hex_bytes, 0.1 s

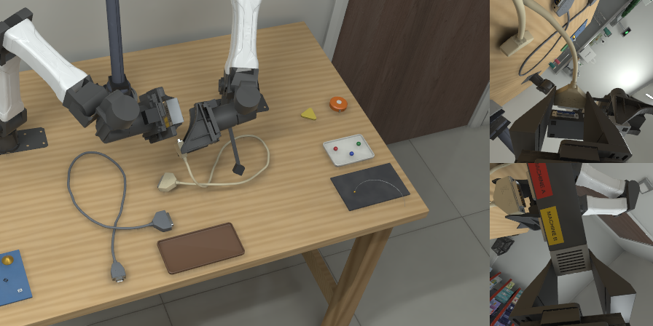R 8 1317 1257, 82 13 55, -37 -61 70, 56. L 42 1459 1269, -90 15 -41, 12 -82 -56, 52. Camera 2391, 10 76 65, 99 -13 0

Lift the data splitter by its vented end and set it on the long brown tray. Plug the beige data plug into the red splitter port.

8018077FF7F68037E46317ED7FB80F8087F280670B
